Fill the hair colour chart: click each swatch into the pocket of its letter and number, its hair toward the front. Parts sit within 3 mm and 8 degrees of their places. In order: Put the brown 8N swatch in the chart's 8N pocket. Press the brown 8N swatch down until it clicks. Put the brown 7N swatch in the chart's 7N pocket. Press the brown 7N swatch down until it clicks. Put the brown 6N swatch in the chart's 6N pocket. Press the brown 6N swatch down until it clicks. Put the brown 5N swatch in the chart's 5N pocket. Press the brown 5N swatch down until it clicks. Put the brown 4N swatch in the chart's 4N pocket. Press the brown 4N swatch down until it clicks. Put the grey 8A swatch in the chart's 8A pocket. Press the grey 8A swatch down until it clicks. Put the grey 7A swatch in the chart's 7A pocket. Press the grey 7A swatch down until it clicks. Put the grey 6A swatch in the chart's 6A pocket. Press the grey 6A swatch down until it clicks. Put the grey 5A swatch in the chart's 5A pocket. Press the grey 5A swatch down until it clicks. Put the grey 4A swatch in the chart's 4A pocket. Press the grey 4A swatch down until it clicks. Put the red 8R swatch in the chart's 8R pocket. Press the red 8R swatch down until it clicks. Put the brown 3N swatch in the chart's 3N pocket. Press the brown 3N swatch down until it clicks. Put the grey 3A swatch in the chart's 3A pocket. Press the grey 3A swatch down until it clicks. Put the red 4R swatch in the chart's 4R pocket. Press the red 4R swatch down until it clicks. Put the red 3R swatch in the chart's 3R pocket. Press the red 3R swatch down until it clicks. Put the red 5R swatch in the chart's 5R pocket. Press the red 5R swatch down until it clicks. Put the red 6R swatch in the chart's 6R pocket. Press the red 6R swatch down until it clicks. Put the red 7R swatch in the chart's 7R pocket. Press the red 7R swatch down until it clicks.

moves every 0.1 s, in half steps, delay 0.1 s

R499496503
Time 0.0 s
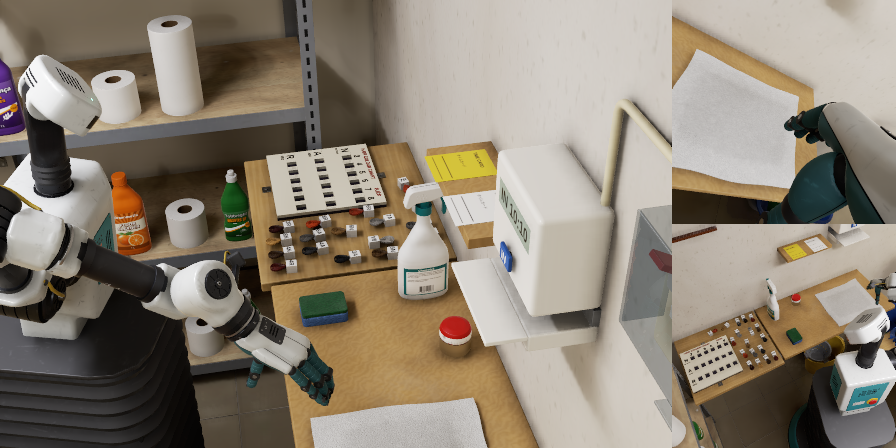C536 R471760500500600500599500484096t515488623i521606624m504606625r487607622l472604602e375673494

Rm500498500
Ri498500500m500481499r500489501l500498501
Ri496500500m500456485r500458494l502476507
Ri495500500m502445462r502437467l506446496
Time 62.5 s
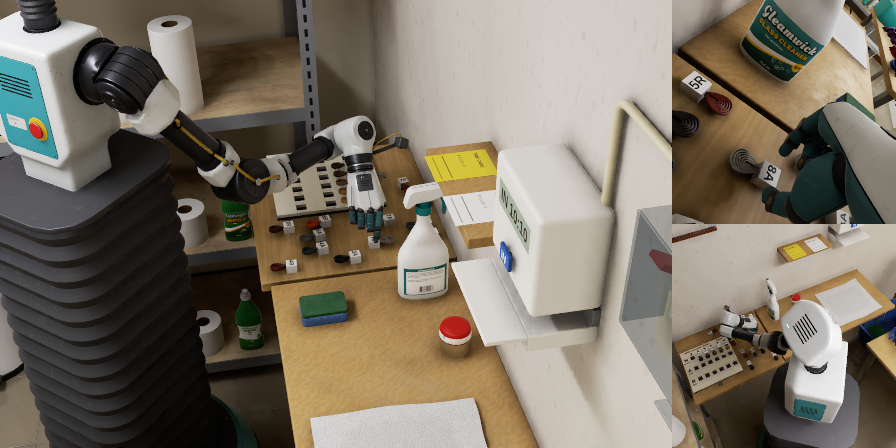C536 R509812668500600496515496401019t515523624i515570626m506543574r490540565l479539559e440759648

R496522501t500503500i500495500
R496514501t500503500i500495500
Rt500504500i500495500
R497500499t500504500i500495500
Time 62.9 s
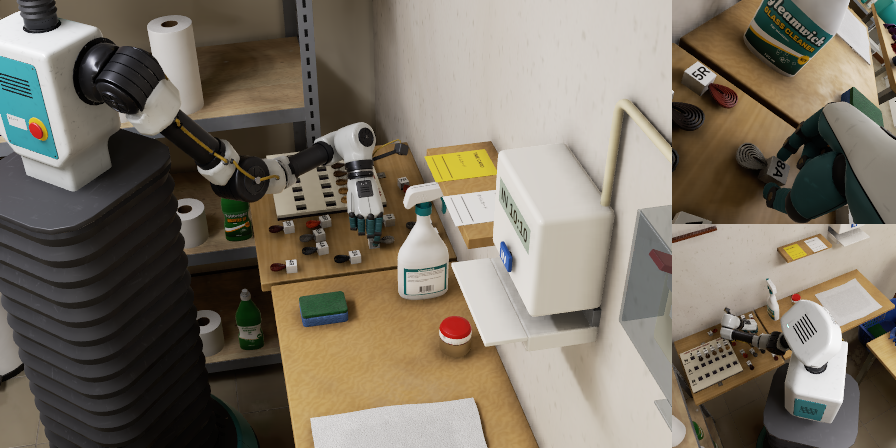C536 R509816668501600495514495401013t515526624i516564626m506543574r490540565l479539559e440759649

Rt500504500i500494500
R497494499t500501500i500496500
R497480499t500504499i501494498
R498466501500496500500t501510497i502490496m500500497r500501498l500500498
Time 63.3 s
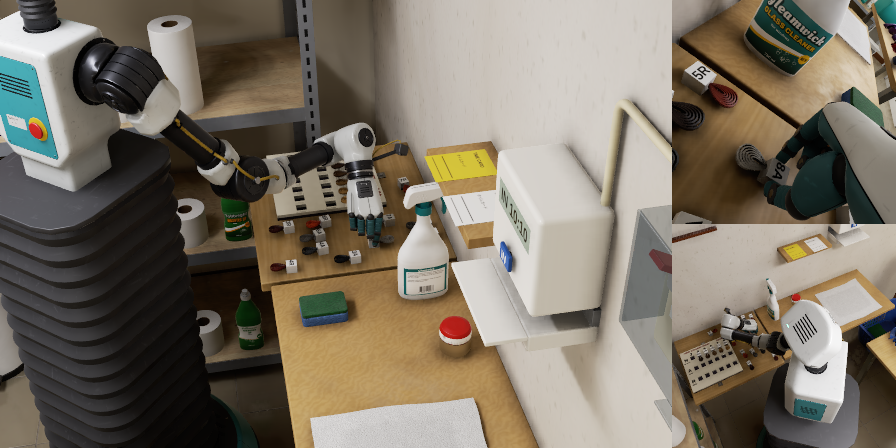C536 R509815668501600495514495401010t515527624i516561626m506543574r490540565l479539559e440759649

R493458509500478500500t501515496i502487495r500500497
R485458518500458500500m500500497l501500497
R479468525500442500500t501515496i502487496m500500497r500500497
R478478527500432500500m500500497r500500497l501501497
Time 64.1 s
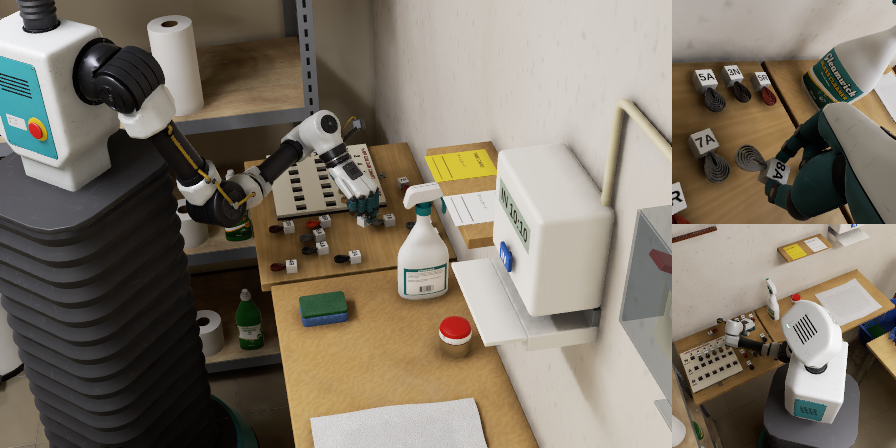C536 R503806677503600498578496438008t515529624i516561625m506544567r490540559l479540554e425768637

R478496532499428498500m500500497r500501498l500501498
R478496532499428498500
R477498530502428499500
R479498529502428499500t502514496m500501499r499501499l500501499
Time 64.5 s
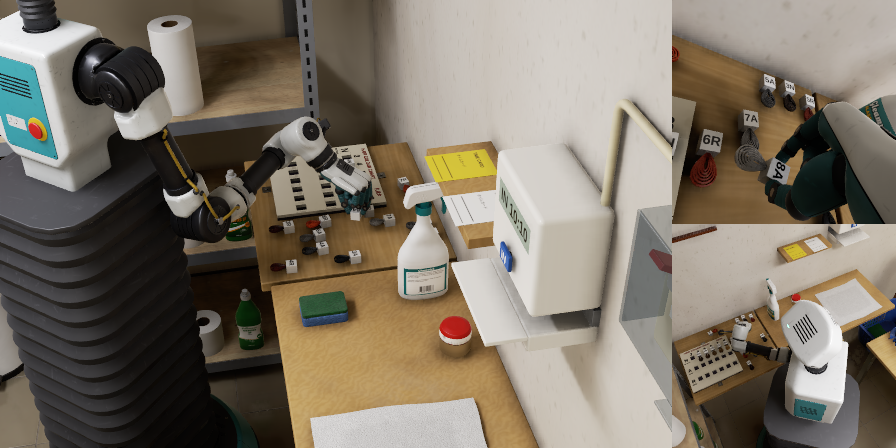C536 R499806684504600499599496484008t515529624i516561625m507544564r491541557l479541552e419771629

R479498531500428500500
R479496531500426500500
R479496531500428500500r500502499
R479498531500428500500
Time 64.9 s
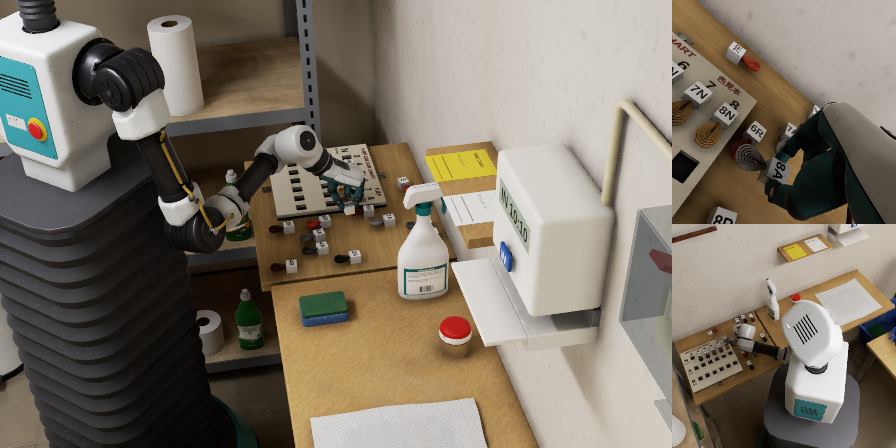C536 R495806690504600501594496534009t515529624i516561625m507545563r490542556l478541551e419771620

R479498531500428500500
R479496531502426499500
R479496531503428501500
R479498531501428502500
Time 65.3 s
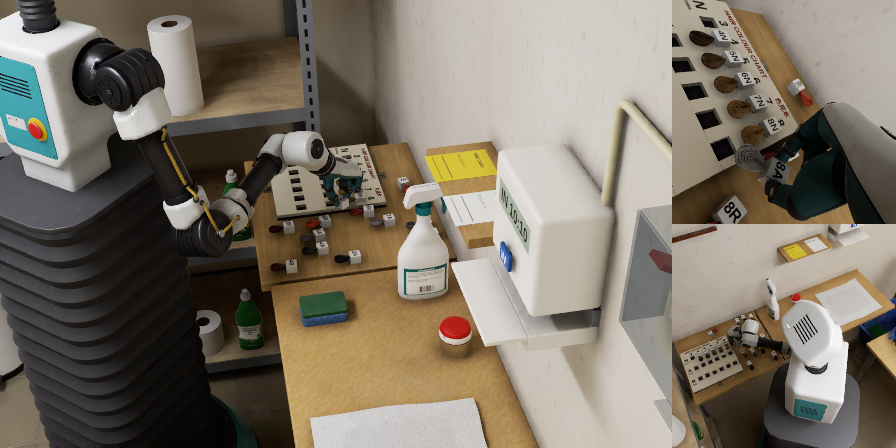C536 R491806696503600503565495576009t515529624i516561625m507545563r490543556l478541551e424768614

R482498532500428500500
R482498532500428500500
R482498532500428500500
R481502530499430503500
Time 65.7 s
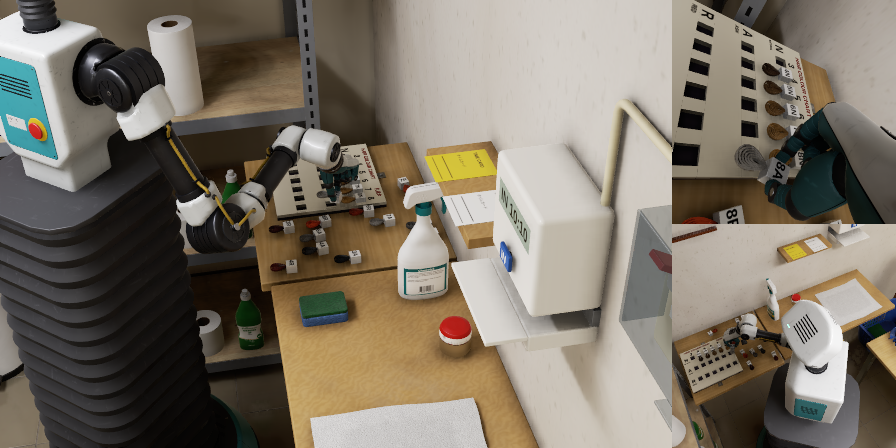C536 R487806703502600504521495598009t515529624i516561625m507545563r490543556l478541551e433765615

R482508526501440502500
R486512520501454502500
R491516512500472500500
R496516506500486500500
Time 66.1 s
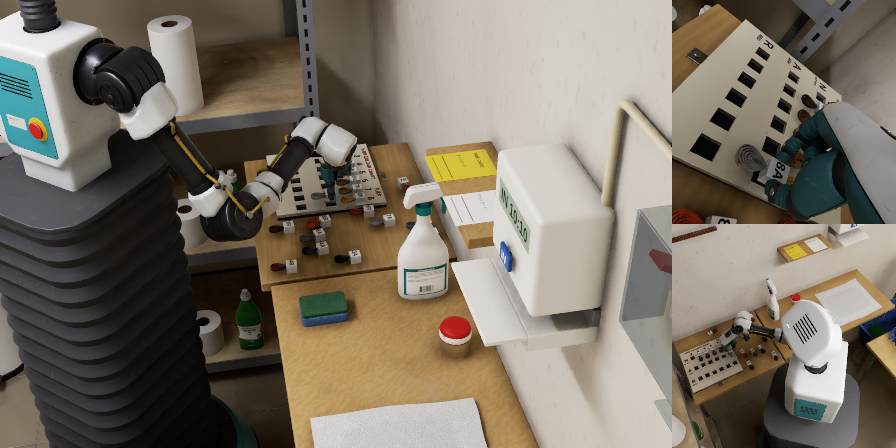C536 R485809707499600505487495599009t515529624i516561625m507545563r490543556l478541551e438764622

R496512501
hold
hold
hold
R501502502497502503500
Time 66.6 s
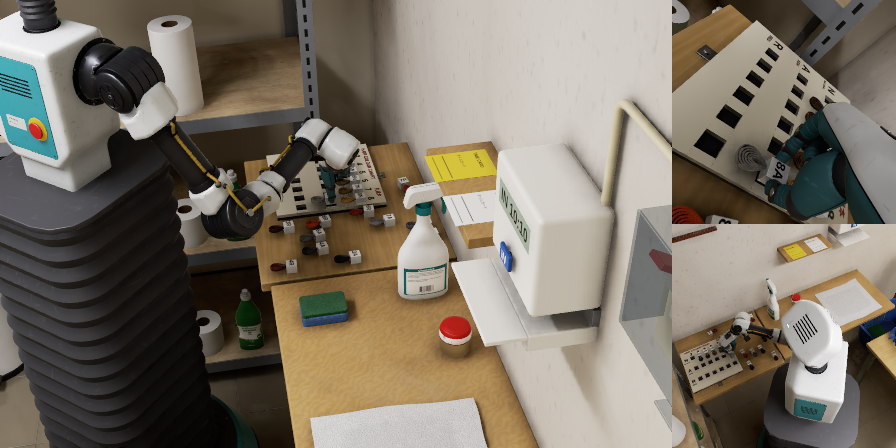C536 R485811707499600505485495599009t515529624i516561625m507545563r490543556l478541551e438764623

R503510503496502506500
R501512504498500505500
R498512501
R497508499
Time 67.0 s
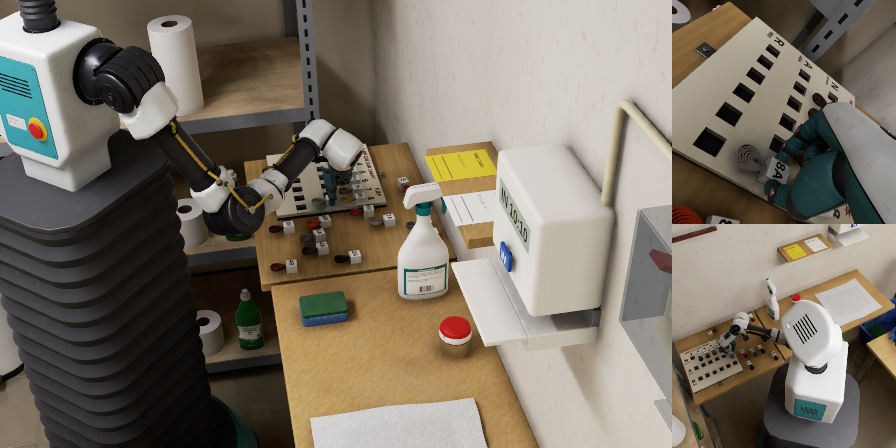C536 R485814707496600503486497599009t516529624i516561625m507545563r490543556l478541551e438764625

hold
hold
R499498498t501507498i500493498
R500498496t500499500i500499500
Rt500498500i500502500
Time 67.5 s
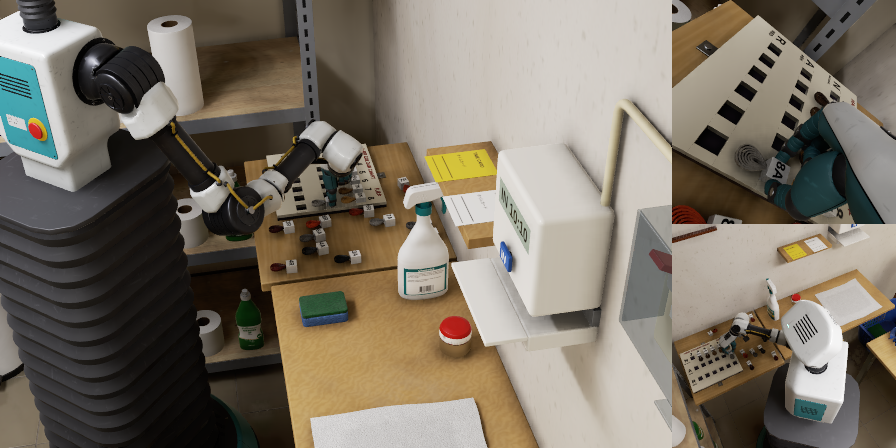C536 R485814707496600503486496599009t516529624i516561626m507545563r490543556l478541551e438764625

Rt500496500i500504500
Rt500494500i500507499m500500502r500499502l500499501
R497494499t500497500i500507499m500500504r500497503l501497503
R497474499m500500506r500499505l500498505
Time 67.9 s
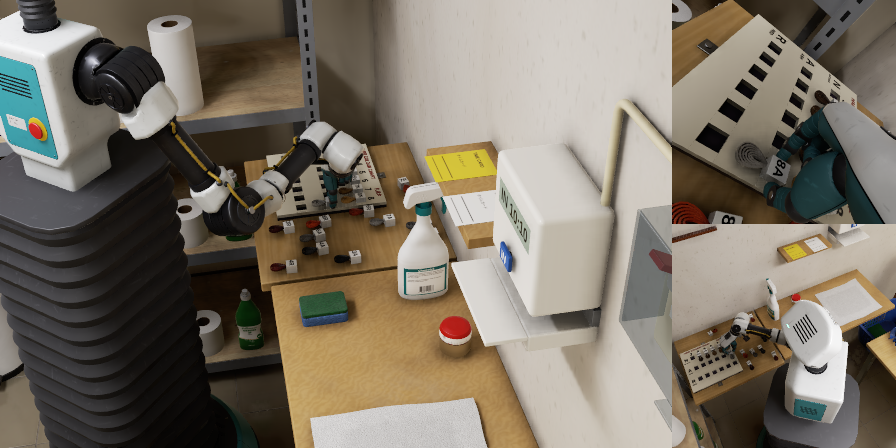C536 R485814707496600503486497599017t515524624i516567625m507545564r490542557l478541552e438763625

R495456504501500497500i499501500m500500506r500499503l500499503
R493464522m500500506r500500502l500500502
R488486538501500497500m500499505r500501504l501500502
R491504533501500497500r500500504
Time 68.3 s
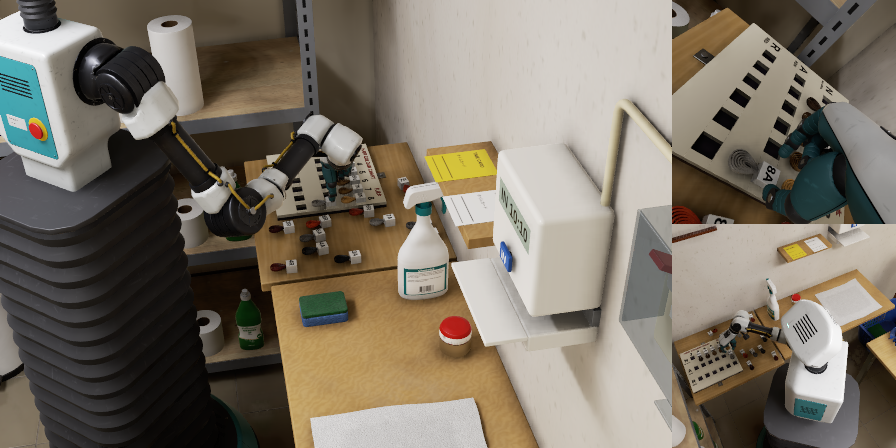C536 R485809709497600504486496599018t515524624i515570625m507544572r490541561l478539556e438764627

R494512517500500496500
R497526499l500500502
R497532492r500499501
R497528491500500500500r500499501l500500502
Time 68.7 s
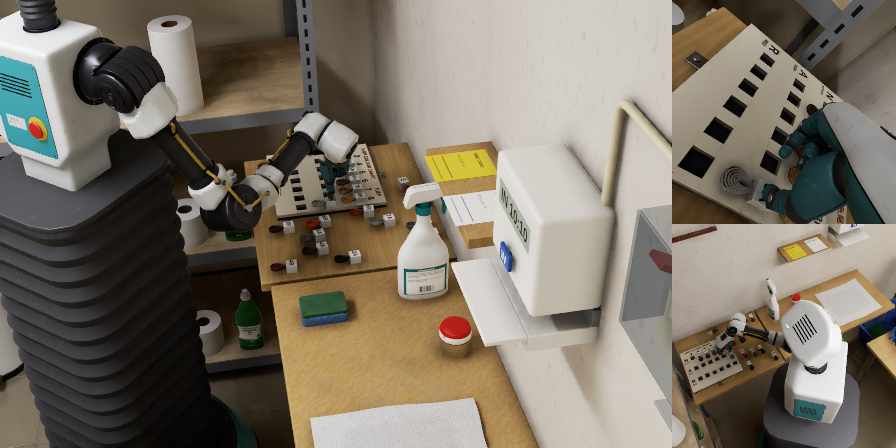C536 R484811712500600504486496599017t517525624i515570625m507543574r490541565l479539558e436764629

Rt498498501
Rt498497502r500500501
Rt498495502
hold
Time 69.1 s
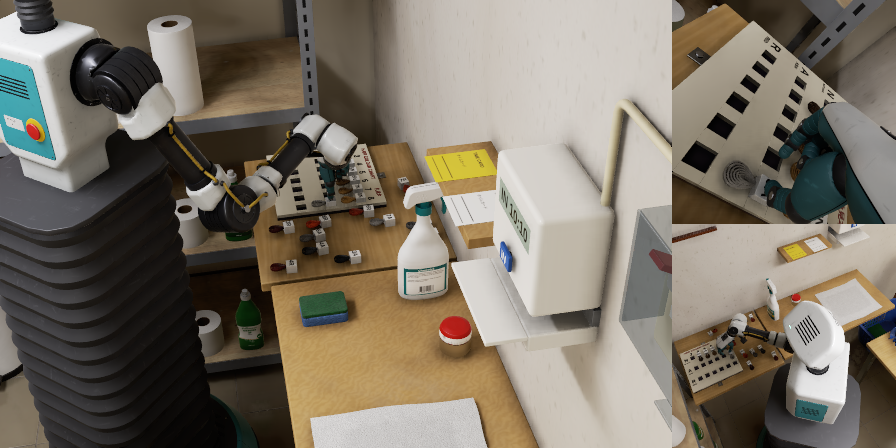C536 R484811711500600504486496599014t516528623i515570625m507543574r490540566l478539559e436764629

R496516500t498490502i500503500
R497496503t497489502
R504482500t498488502
R517478489t498489502
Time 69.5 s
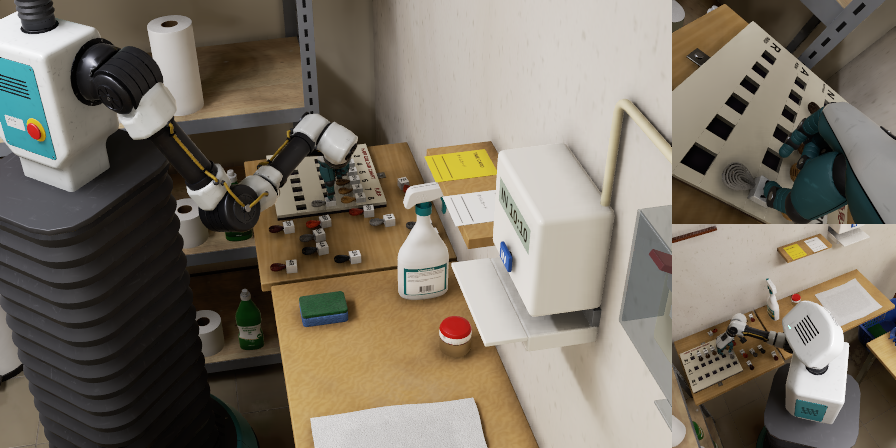C536 R484811712499600503486497599022t514521625i515572625m507544574r490540566l479539560e437764629

R537480474502498499500t501500500
R558488455502496499500t501504499
R574492447502494499500t501505499
R579496443500494500500
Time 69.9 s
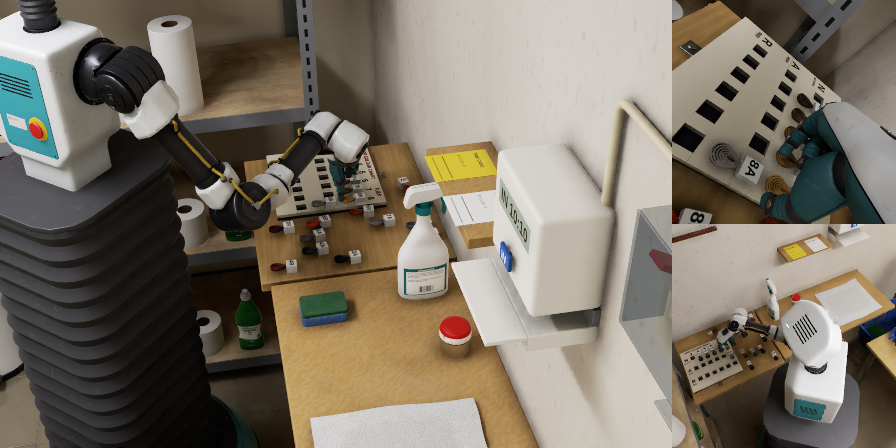C536 R494808706499600504484496599024t514519625i515573625m507544574r490540566l479539560e446759624

R582496444500496500500
R579498443500496500500t500501500
R576498446500496500500
R566500452500496500500
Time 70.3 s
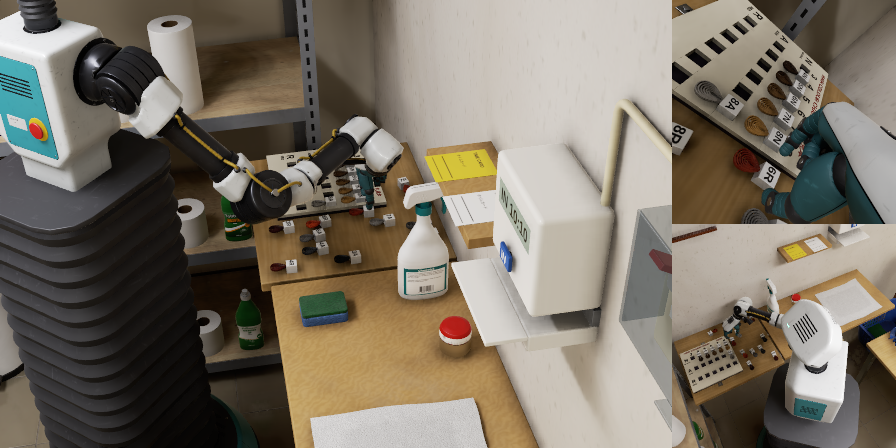C536 R510808694499600504480496598023t515520624i515573625m507544574r490540566l479539560e456750622

R545506466500496500500
R523512481
R504512494
R497504499499500498500
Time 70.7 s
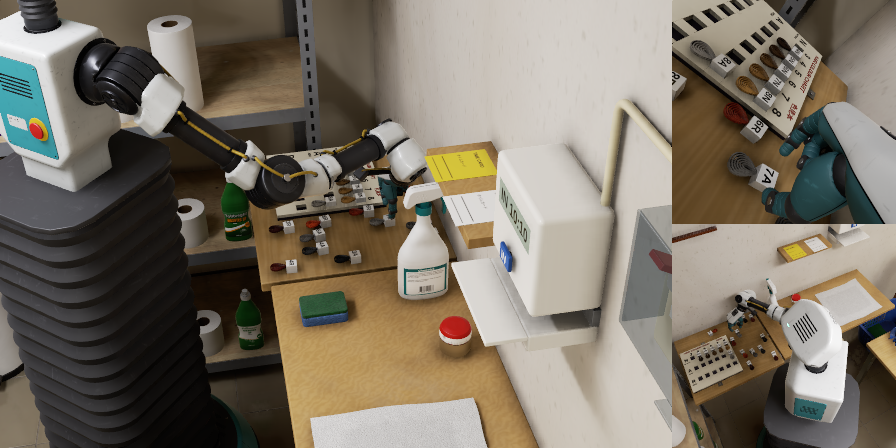C536 R519811688498600504478495598023t515521624i515573625m507544574r490540566l479539560e459747626

hold
hold
hold
R498512501t500505500i500496500
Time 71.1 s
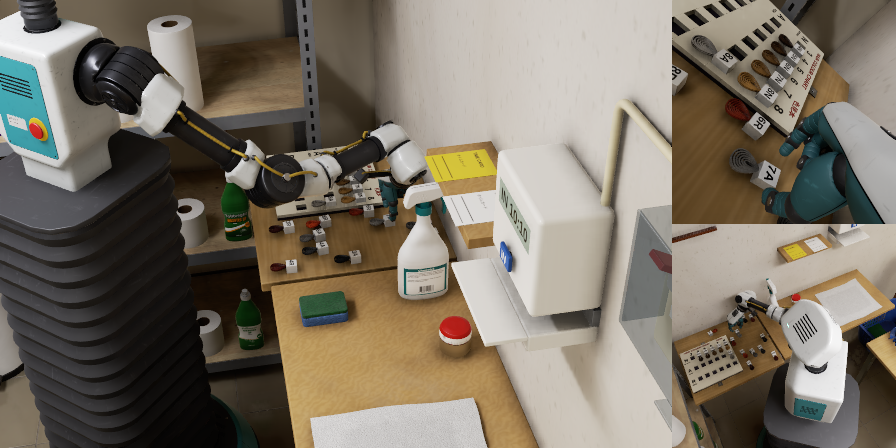C536 R519811688499600504478496598023t515521624i515573625m507544574r490540566l479539560e459747626

R496524501
R496524501500502500500t500505500i500496500
R496514500t500505500i500496500
R497504499t500504500i500496500
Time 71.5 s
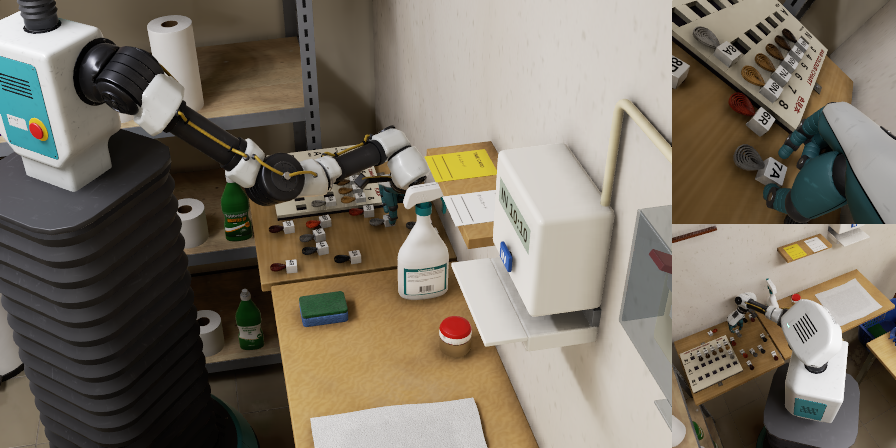C536 R519816688499600504479496598015t515526624i515569625m507544574r490540566l479539560e459748628

Rt500505500i500496500
Rt500504500i500496500
R496494500t500504500i500496500
R496482500t500502499i500498499
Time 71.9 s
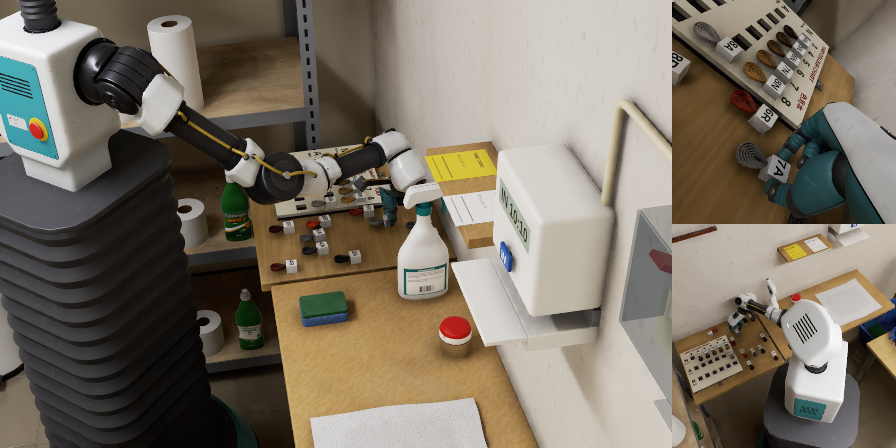C536 R519816688499600504479496598009t515530625i515565626m507544574r490540566l479539560e459748629

R494466502t501508498i501493498m500500499r500500498l500500499
R483452511t501513496i502488496m500500497r500500497l501500497
R468450522t501514495i502487496
R446462539500502500500t501514496i502487496m500500497r500500497l501501497
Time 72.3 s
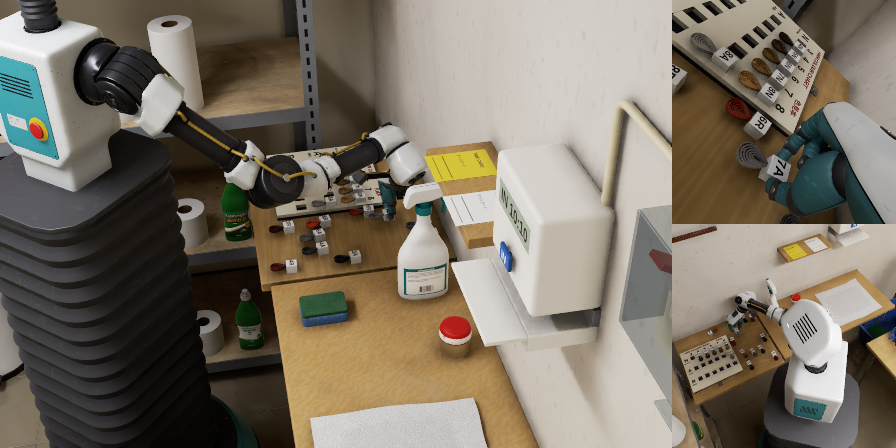C536 R517810690499600504479496598007t515532624i515564625m507544572r490540564l479539558e458749623

R432476553500504500500m500500497r500500497l501501497
R421490563500506500500m500500497
R420494566m500500497r500500497l500500498
R418498566501504502500
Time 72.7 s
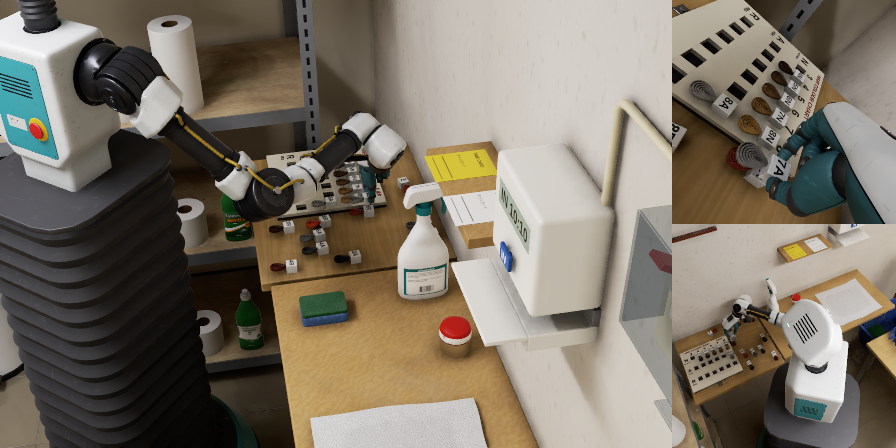C536 R504806700499600504482496598007t515532624i515564625m507544569r490540561l479540555e450756624

R419498564501504502500m500500497r500501497l500500498
R419506564500504500500
R427512557500504500500m500500497l500501498
R451518539m500501497r499501498
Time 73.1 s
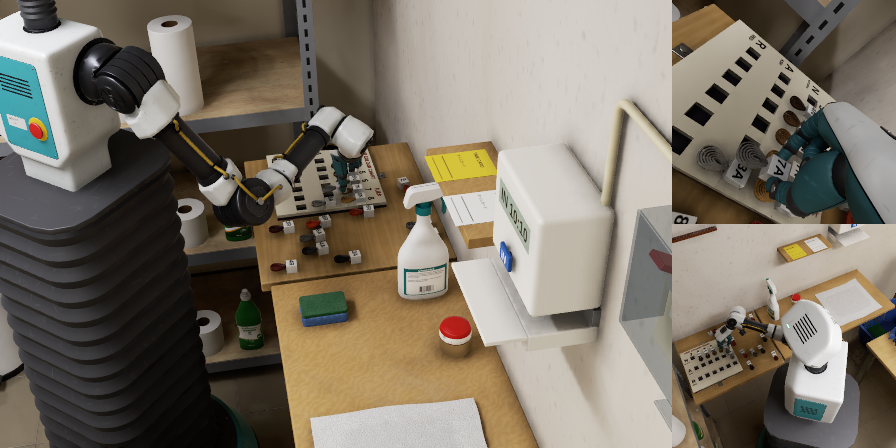C536 R488807713499600504485496599007t515532624i515564625m507544565r491541558l479540552e438763632

R476522517
R494514502
Rr500502499l500501499
hold
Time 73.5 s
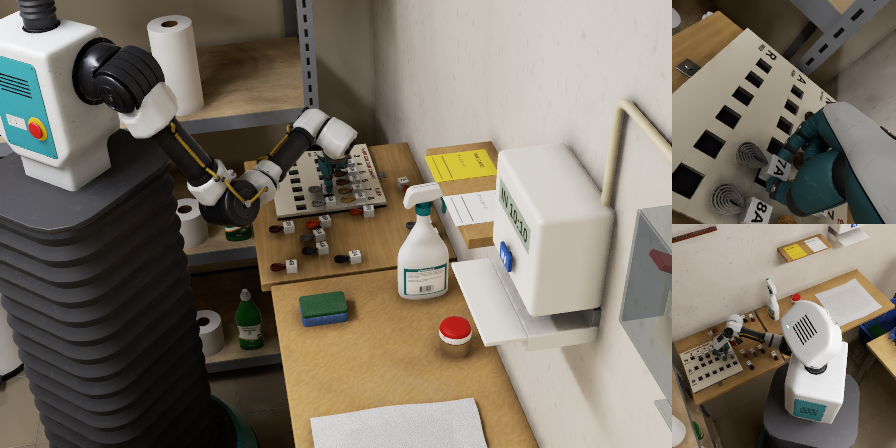C536 R483811717499600504486496599007t515532624i515564625m507545563r490542556l478541551e435765634

R498496501
hold
R498500501502502499500
R499506498
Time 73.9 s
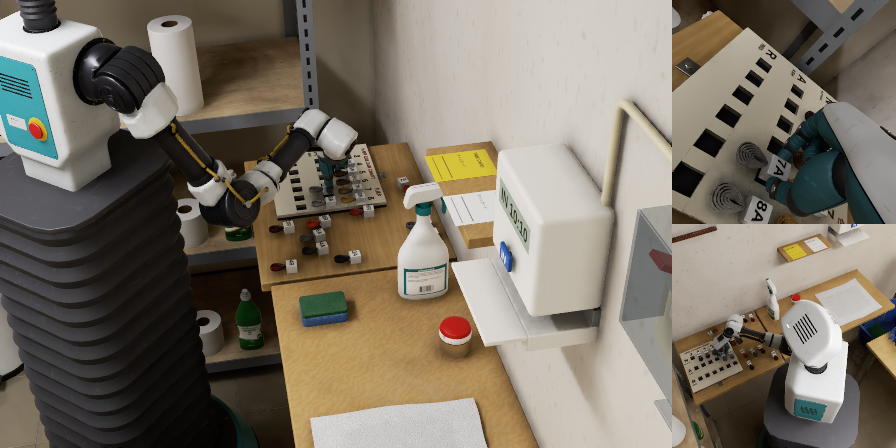C536 R483811717499600505486495599007t515532624i515564625m507545563r490543556l478542550e435765634

R500512496503504501500
R500514496
R499510498
R497508499
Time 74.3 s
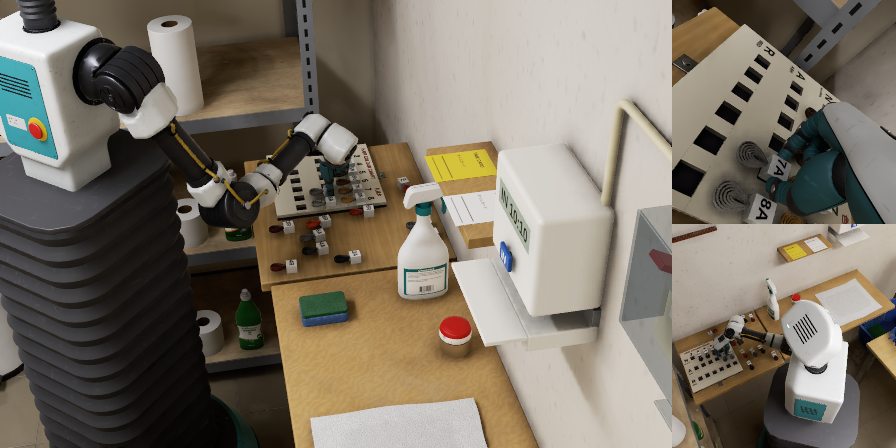C536 R484813717498600506488493599007t515532624i516564625m507545563r490543556l478542550e435765633

hold
hold
R497494499
R497482499
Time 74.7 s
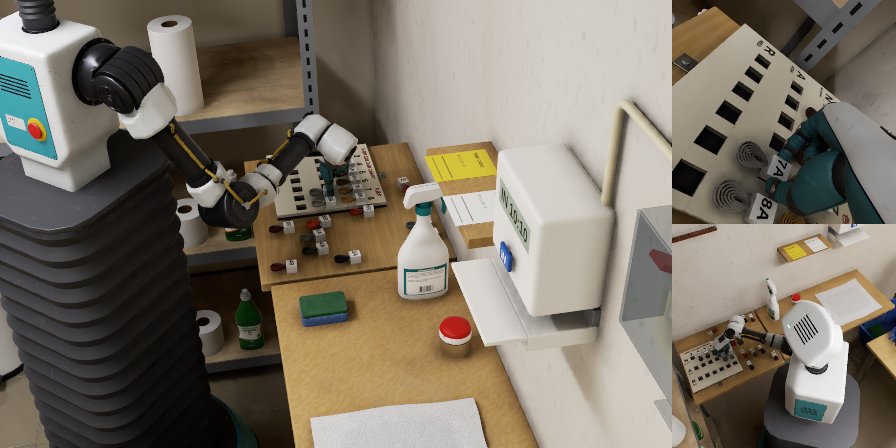C536 R484813716498600506488493599008t515532624i516563625m507545563r490543556l478542550e435765633

R498484501
hold
R496494501
hold
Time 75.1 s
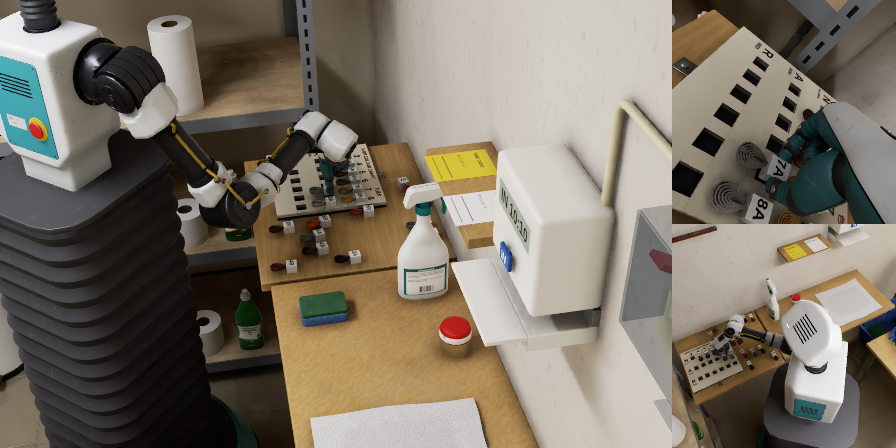C536 R484811716498600506488494599008t515532624i515563625m507545563r490543556l478542550e435765633

hold
R499504503492498503500
R500510504489496504500
R500512504491496503500
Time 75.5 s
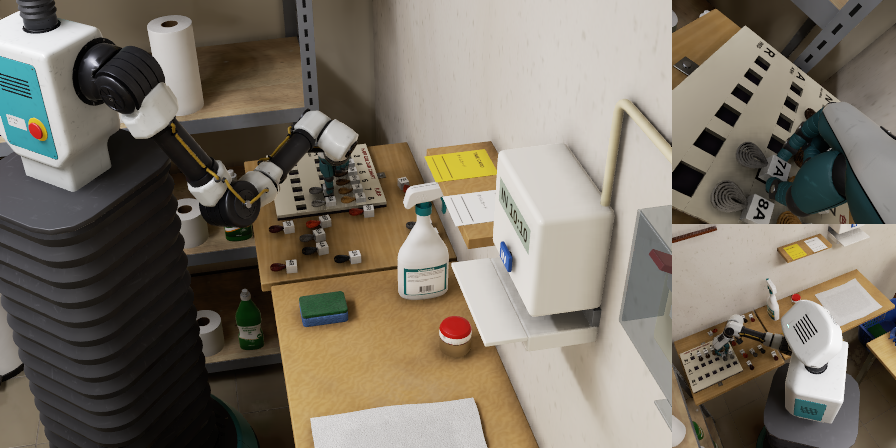C536 R484812717497600502487498599008t515532624i515563625m507545563r490543556l478542550e436764636

R498512501
hold
hold
hold
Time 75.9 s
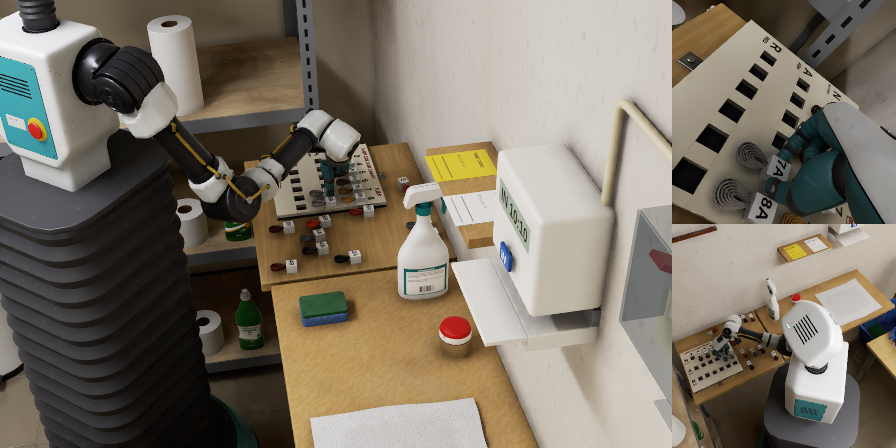C536 R484814717496600500486499599008t515532624i516563625m507545563r490543556l478542550e436764637

hold
hold
R498496501t501507498i501494499
Rt501500500i500499500
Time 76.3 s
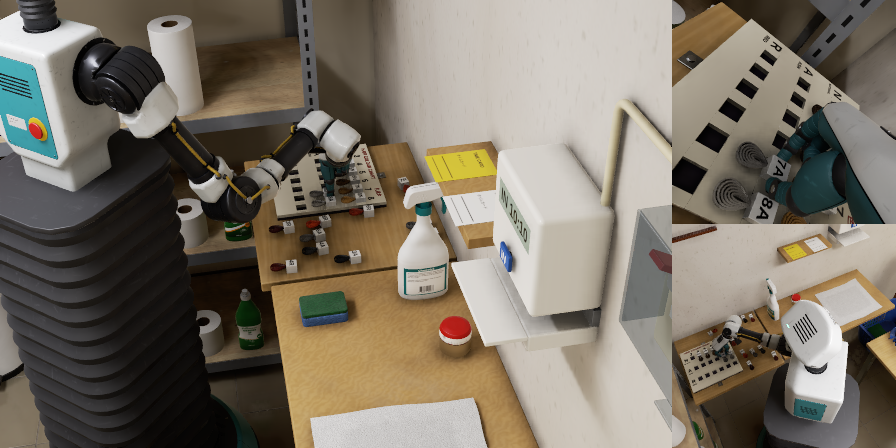C536 R484814717496600500486499599008t515531624i516564625m507545563r490543556l478542550e436764637

Rt500498500i500502500
R498496501t500496500i500504500
Rt500496500i500504500
R498492501t500497500i500502500
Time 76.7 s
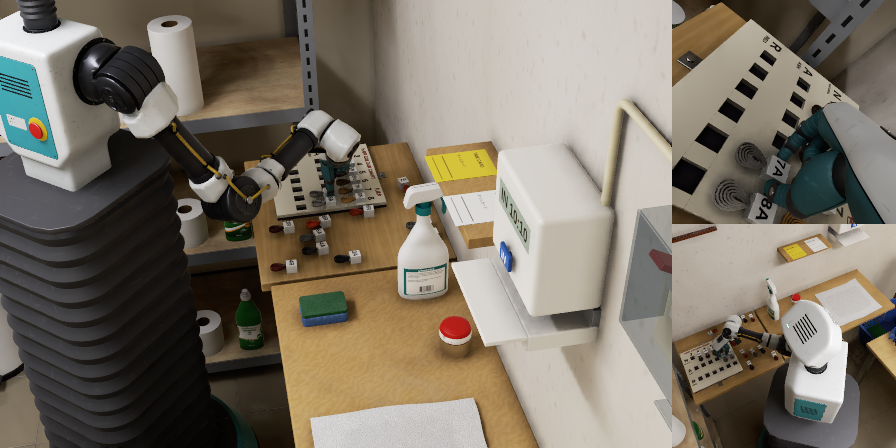C536 R484814717496600500486499599014t516528625i515567625m507545563r490543556l478542550e436764637

R497474499t500496500m500499503r500499502l500499501
R496458501r500498502l500499502
R492466520503500497500m500500506r500499504l500499503
R490488536505500496500i500501500m499500506r500497504l501498506
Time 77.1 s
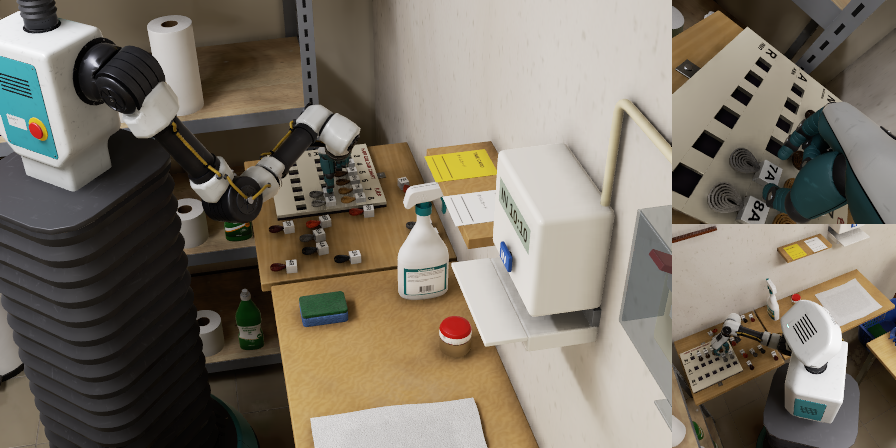C536 R484809718497600501486499599017t515524624i515568625m507544566r490542558l478541552e436764637

R490504531505500496500m499500506r500499506l500500504
R494514513505500496500m500500502l500500502
R496526500m500500502r500501503l500500502
R497534491m500500502r500500502
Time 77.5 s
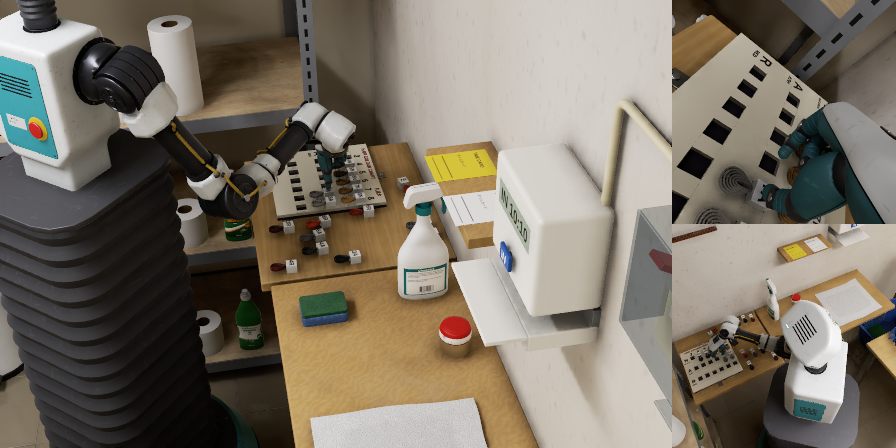C536 R483811722499600504486496599018t516524624i516569625m506544571r490541564l478540557e434764640

R497532491t499501500r500500502
R495530493m500500502l501500501
Rt498498501l501500501
hold
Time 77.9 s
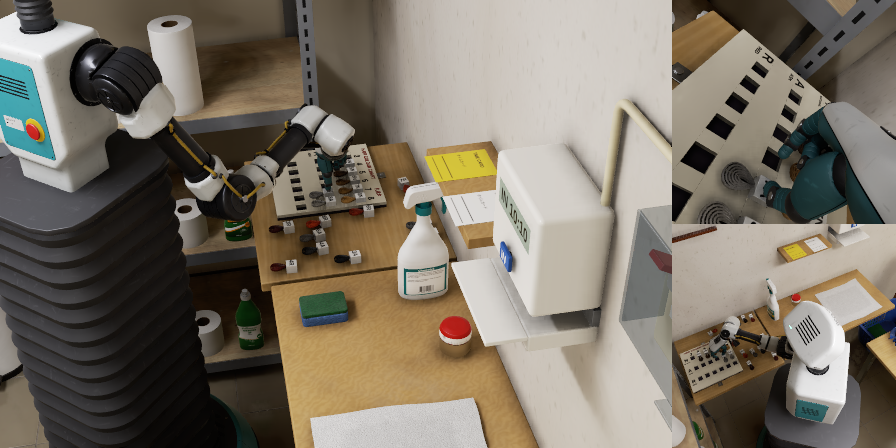C536 R483811721500600504486496599015t516527623i516569625m506543574r490541566l479540558e434764640

Rt498496501
R496516500t497492502i499503501
R495496504t497491502i499503500l500500501
R497482497t498490502
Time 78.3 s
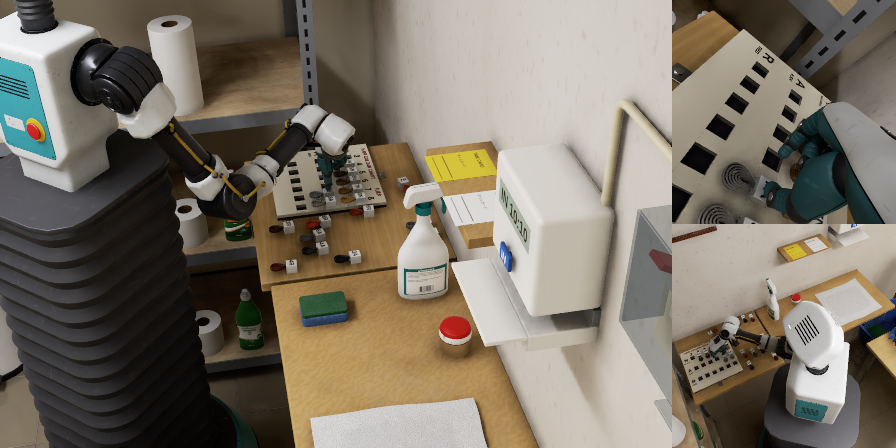C536 R482811722499600503486497599018t515525624i515571626m506544574r490541566l479540559e434764641

R495478481502496499500t498491501i500501500
R493480451502494499500t501500500
R487488424502490499500t501503499
R486494405500488500500t502504499
